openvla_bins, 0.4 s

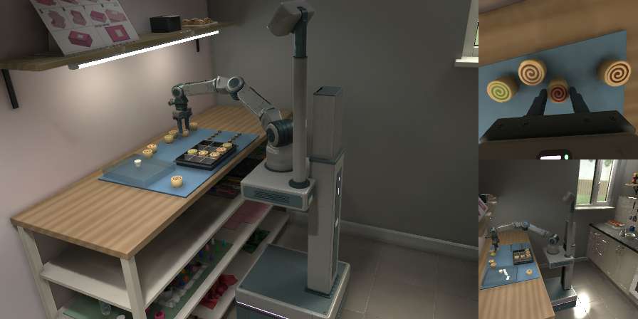R -313 -170 2233, 5 91 40, 56 -36 74, 45. Base. Camera 781, -6 -91 -40

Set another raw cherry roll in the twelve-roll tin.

140 99 92 128 128 128 94 128 128 128
